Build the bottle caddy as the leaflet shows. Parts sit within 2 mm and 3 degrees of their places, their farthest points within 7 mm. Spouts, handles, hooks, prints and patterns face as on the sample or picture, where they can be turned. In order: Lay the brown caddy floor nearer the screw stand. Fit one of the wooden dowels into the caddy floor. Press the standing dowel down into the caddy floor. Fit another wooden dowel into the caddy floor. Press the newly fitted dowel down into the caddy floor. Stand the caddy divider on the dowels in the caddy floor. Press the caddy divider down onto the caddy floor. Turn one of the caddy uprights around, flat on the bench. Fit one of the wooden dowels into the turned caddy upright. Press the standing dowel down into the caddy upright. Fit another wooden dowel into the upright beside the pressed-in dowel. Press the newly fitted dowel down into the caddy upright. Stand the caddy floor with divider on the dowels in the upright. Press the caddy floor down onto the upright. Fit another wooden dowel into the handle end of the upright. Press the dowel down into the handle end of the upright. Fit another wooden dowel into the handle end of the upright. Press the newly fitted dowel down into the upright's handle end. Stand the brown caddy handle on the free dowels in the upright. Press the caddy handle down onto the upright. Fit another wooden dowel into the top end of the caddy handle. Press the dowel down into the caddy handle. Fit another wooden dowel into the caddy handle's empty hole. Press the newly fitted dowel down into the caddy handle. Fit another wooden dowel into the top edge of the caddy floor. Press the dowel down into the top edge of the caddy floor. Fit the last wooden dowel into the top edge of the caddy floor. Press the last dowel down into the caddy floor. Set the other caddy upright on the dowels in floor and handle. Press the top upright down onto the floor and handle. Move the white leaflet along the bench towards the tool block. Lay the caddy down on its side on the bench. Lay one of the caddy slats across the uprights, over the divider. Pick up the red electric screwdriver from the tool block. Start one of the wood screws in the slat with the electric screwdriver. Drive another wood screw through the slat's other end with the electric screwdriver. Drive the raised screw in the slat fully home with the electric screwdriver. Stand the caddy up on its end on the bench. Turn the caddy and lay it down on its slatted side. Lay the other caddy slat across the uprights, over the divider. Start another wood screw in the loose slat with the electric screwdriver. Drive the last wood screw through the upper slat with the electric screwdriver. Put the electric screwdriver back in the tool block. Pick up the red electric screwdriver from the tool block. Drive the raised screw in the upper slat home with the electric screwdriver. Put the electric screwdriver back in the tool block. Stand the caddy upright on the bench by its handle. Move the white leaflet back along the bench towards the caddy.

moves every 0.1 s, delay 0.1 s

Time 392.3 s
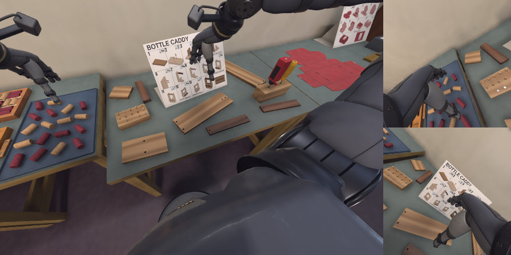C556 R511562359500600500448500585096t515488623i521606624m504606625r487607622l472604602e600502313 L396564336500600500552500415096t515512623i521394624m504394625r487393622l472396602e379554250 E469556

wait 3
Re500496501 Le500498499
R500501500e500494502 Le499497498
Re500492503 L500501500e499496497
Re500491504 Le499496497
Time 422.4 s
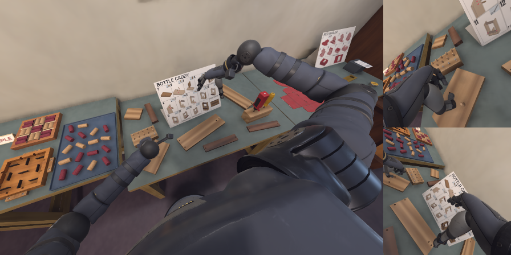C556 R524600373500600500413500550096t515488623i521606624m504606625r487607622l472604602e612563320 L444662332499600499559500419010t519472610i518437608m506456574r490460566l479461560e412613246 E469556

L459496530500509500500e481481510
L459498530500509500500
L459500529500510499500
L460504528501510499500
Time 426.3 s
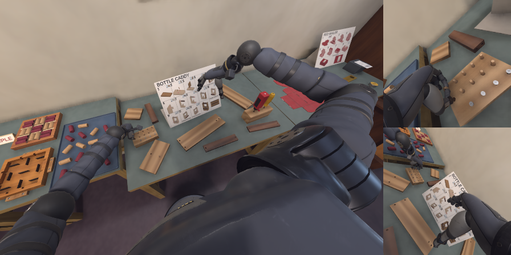C556 R524600373500600500413500550096t515488623i521606624m504606625r487607622l472604602e612563320 L410672357500600500532500405000t518464606i519445607m506456569r490460561l479460555e407602256 E469556

Lm500500497r500500497l500500498
hold
L501499499m500500497r500499497l500499498
L501496499
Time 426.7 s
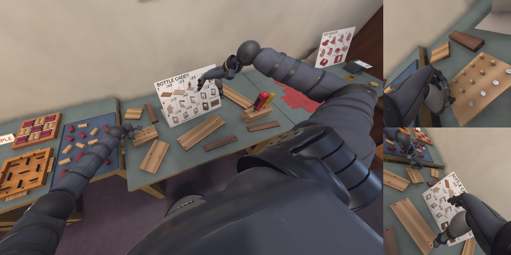C556 R524600373500600500413500550096t515488623i521606624m504606625r487607622l472604602e612563320 L410672357500600500532500405000t518464606i519445608m506456566r490460558l479460553e407602256 E469556

L500490500500501500500
L500484500i500504498m500499498r499499499l500499499e490493499
L504480496500503500500
L510479491499506500500
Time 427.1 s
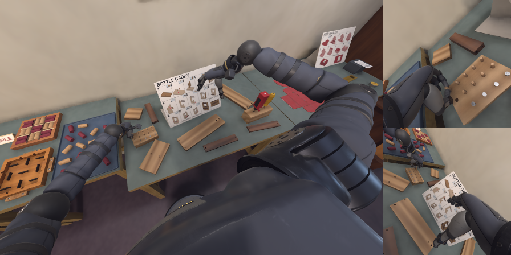C556 R524600373500600500413500550096t515488623i521606624m504606625r487607622l472604602e612563320 L411666356500600500530500405000t518464606i519446608m506455563r490458557l478458552e403600255 E469556

L519482483499510500500r500498499l500500499
L527487477500514500500
L533495470500516500500
L537501466499517500500
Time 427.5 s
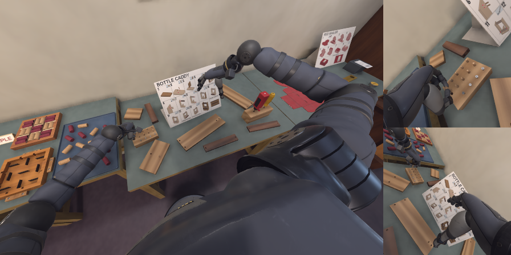C556 R524600373500600500413500550096t515488623i521606624m504606625r487607622l472604602e612563320 L422660347499600500512500401000t518464606i519446608m506455563r490457556l478458551e398601247 E469556

L538507465499517499500
L537511466500517499500e494503482
L532515471500515499500
L525515477500513499500
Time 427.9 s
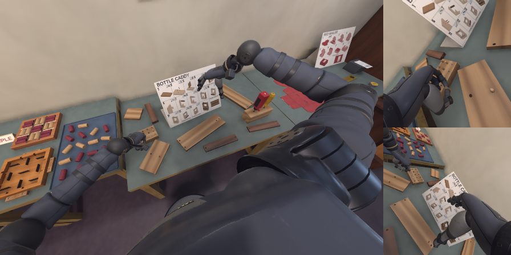C556 R524601373500600500413500550096t515488623i521606624m504606625r487607622l472604602e612563320 L437665333499600500488500401000t518464606i519446608m506455563r490457556l478458551e395603239 E469556

L517514484499509499500
L509509491500506500500
L504505497
L501502499
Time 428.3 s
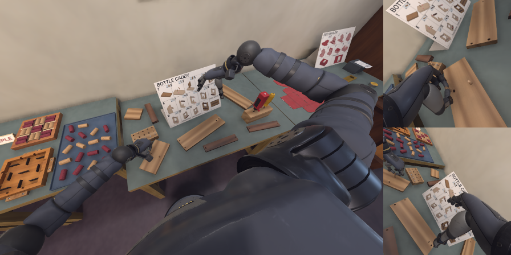C556 R524601373500600500413500550096t515488623i521606624m504606625r487607622l472604602e612563320 L442669328499600500478500403000t518464606i519446608m506455563r490457556l478458551e396604237 E469556

hold
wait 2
L500502501
L500504501
L501506501
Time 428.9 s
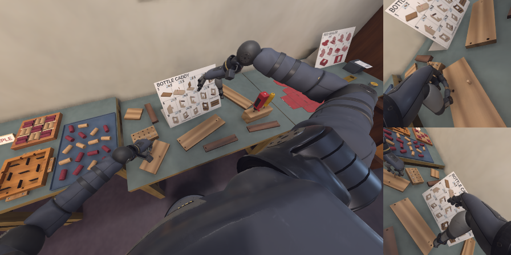C556 R524601373500600500413500550096t515488623i521606624m504606625r487607622l472604602e612563320 L442670328500600500478500402000t518464606i519446608m506455563r490457556l478458551e396605237 E469556

L501507501
L501507500
L500505500
L500504500
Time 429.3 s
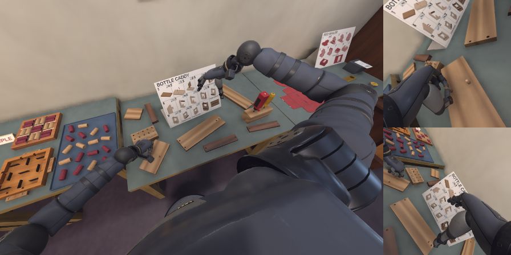C556 R524601373500600500413500550096t515488623i521606624m504606625r487607622l472604602e612563320 L442673328500600500478500402000t518464606i519446608m506455563r490457556l478458551e397606237 E469556

L500504500
hold
L500503500
hold
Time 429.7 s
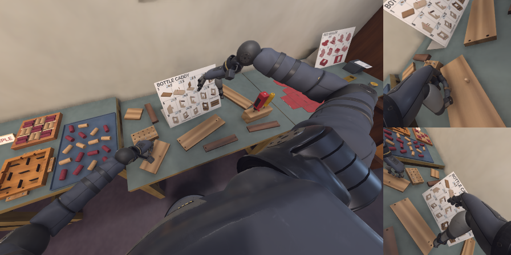C556 R524601373500600500413500550096t515488623i521606624m504606625r487607622l472604602e612563320 L442674329500600500478500402000t518465606i519446607m506455563r490457556l478458551e397606238 E469556

L500502500
hold
hold
L500500500
hold
hold
hold
L500500500
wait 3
Lt500497499i500503499
Lt500499500i500501500
Lt500501500i500499500
Lt500502500i500497500
Lt500504501i499496500
Lt500505501i499495500m500500501
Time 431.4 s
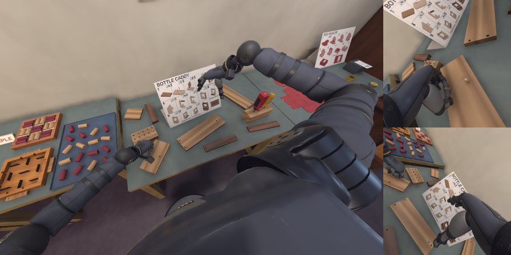C556 R524601373500600500413500550096t515488623i521606624m504606625r487607622l472604602e612563320 L442674328500600500478500402003t517467606i519443608m506455563r490457556l478458551e397606237 E469556

Lt500504500i499494500m500501505r500501502l500501501
Lt500500499m500500506r500502506l501502505
L500499500m500500506r500502504l501501504
L500496500m500500506r500502506l500501503
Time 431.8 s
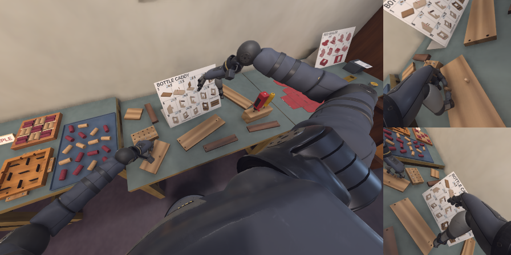C556 R524601373500600500413500550096t515488623i521606624m504606625r487607622l472604602e612563320 L442674328500600500478500402008t517470606i518437608m506456569r490459560l478460555e397606237 E469556

L500492501m500500502r500501505l501502503
L500489502m500500502r500501505
L501487504m500500502r500500502l501501502
L502491507500500499500r500500501l500500501
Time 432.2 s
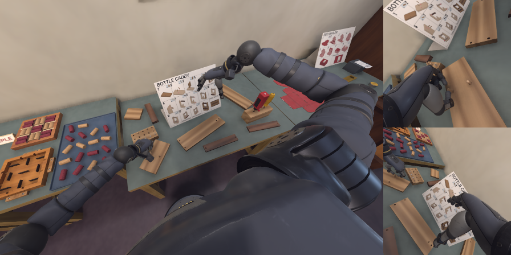C556 R524601373500600500413500550096t515488623i521606624m504606625r487607622l472604602e612563320 L442669329500600500478500402007t517469606i518437608m506456572r490460565l479462558e396605238 E469556

L502496509m500500502
L501503507l500499501
L500507503
L500510500l500499501
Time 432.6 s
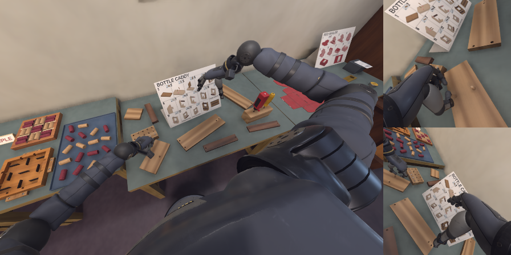C556 R524601373500600500413500550096t515488623i521606624m504606625r487607622l472604602e612563320 L443670332500600500478500402007t517469606i518437608m506456574r490460566l479461559e398605240 E469556

L500511499
L500514499t500500501l500500501
L500516500
L500516500
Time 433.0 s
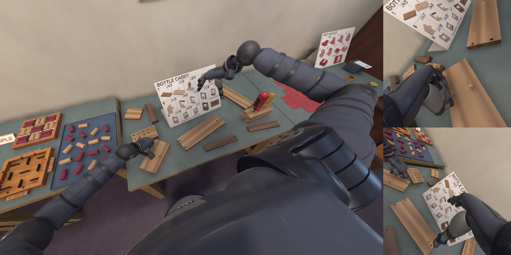C555 R524600374500600500413500550096t515488623i521606624m504606625r487607622l472604602e612563321 L443673333500600501478501402006t517468604i518437608m506456574r490460566l479461560e399606241 E469556

L500516500
L500515499t501503505
Lt501503507
Lt501504507
Lt501505508
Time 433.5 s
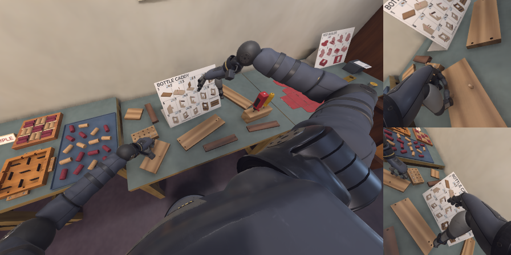C555 R524600374500600500413500550096t515488623i521606624m504606625r487607622l472604602e612563321 L443673333501600501478501403005t517466602i518437608m506456574r490460566l479461560e399606242 E469556

hold
hold
L499513499t502506508
L499510498499499500500t502506508
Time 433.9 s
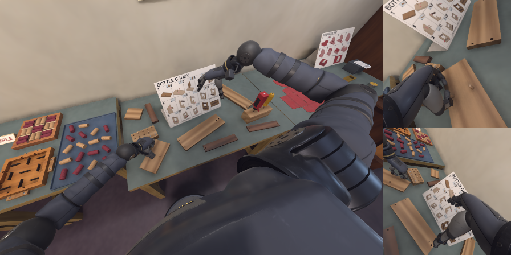C555 R524600374500600500413500550096t515488623i521606624m504606625r487607622l472604602e611563321 L443672334501600501478501403005t517467604i518437608m506456574r490460566l479461560e399606242 E469556

L499503498t502507508
L498495497
L495484494500499500500
L490474491
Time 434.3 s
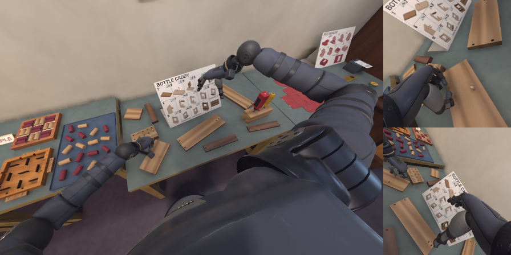C556 R524601373500600500413500550096t515488623i521606624m504606625r487607622l472604602e612563319 L442669331500600499479499402011t519473612i518437608m506456574r490460566l479461560e397605239 E469556

L483468487501498500500t499498497e480484487
L476468482500497500500t499496495e476482481
L471471478500496500500t499496495e475481475
L467473476500496500500t500497497
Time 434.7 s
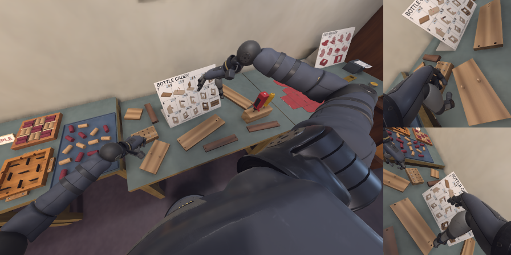C556 R524600373500600500413500550096t515488623i521606624m504606625r487607622l472604602e612563320 L433656324500600500483500401008t518470608i518437608m506456574r490460566l479461560e388598232 E469556

L465473474499497500500
L465473473499497500500
L466472474500497500500
L466472475500497500500
